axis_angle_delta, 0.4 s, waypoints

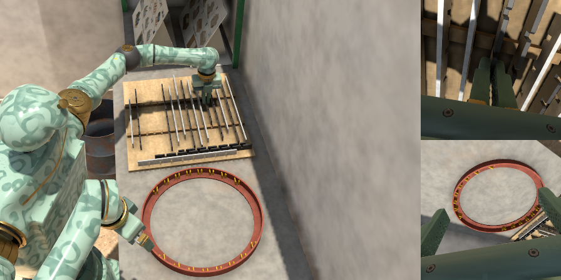R 369 -129 311, 10 26 -96, -89 45 3, 110. L 410 657 36, 0 0 -100, 94 35 0, 5. Base. Camera 612 -595 1176, -9 67 -74, 98 17 3

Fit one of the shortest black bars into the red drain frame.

right position: 0.0 0.0 0.0
left position: 0.3 -0.8 5.2; rotation: 0.16 -0.93 0.34 0.1; gripper: 0.0
base: 0.0 0.0 0.0
